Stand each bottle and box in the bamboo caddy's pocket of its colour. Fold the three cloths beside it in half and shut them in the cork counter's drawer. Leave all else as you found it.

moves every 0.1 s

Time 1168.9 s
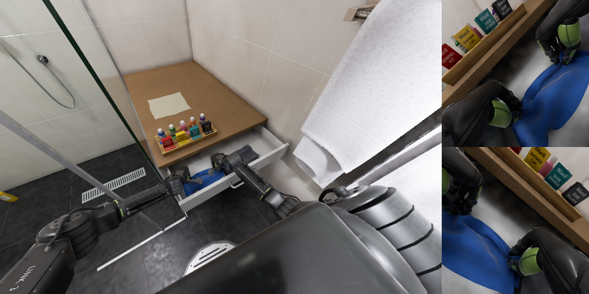C550 R492681366495600503446494584003t516534625i521551626m503554626r487549622l473551609e554625285 L455681348504599509510509401003t515463625i522445627m504446626r487453622l472449609e410598269 E475550

Rt500515495i499492497m501494497 Lt500498500i499508498m500506500
Rt502527489i498486494m501490496 Lt500495499i499505499m500503499
R501502498t504536481i497480490m501487494 Lt502481494i499512496m501506497
Rt503536482 Lt503468487i498518493m501509495
Rm501489495 Lt505460481i498522490m501511494
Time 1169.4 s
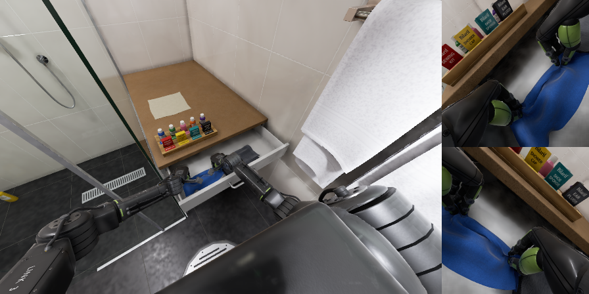C550 R492681366495600503446495584000t516538624i522551626m504552625r487547622l473549609e554625285 L455681348504599510510509401000t514462626i522449626m504448627r487453621l472451609e410598269 E475550

R502503498 L500501498t505462481
hold
hold
L499502498
hold
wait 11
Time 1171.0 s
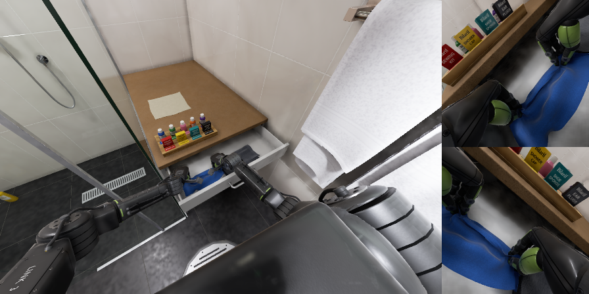C550 R492681366495600503446494584000t516538624i522551626m504552625r487547622l473549609e554625285 L455681348504599510510509401000t513461625i521448626m502448627r487453621l472451609e410598269 E475550

R502500497 L499499498
R502497497 L499496497
R502493497 L500492497m502512494
R501489497 L501489497
R501487498 L501487497
